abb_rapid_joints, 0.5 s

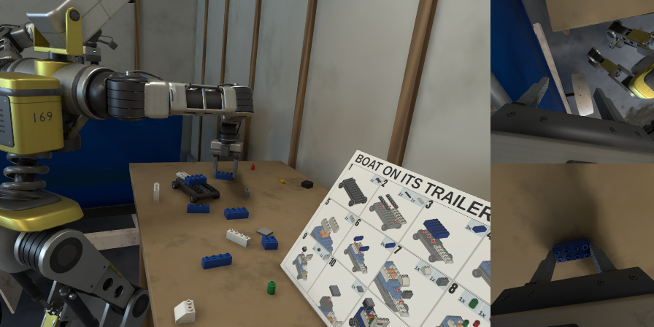R joints 90 32 -109 70 97 -72 18, 543 -212 21, -1 0 -100, 33 -94 0, 63. L joints 124 59 -86 121 123 -108 3, 310 222 312, 0 0 -100, -91 -42 0, 86. Torso joints 331. Base. Camera -548 -809 419, 87 41 -27, 45 -89 9
T_ROB_R: MoveAbsJ [89.7,31.6,-109.0,69.6,96.9,-72.3,17.8], vmax, fine, tool0;
T_ROB_R: g_MoveTo 62.6;
T_ROB_L: MoveAbsJ [123.9,58.8,-86.3,120.6,122.9,-107.9,2.6], vmax, fine, tool0;
T_ROB_L: g_MoveTo 86.4;
Set_torso [331.3];
Set_base [0.0,0.0,0.0];

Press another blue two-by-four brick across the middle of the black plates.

T_ROB_R: MoveAbsJ [95.6,39.8,-110.1,84.8,96.2,-74.4,16.2], vmax, fine, tool0;
T_ROB_R: g_MoveTo 52.5;
T_ROB_L: MoveAbsJ [124.0,58.8,-86.2,120.5,123.1,-108.0,2.6], vmax, fine, tool0;
Set_base [-0.1,0.0,0.0];
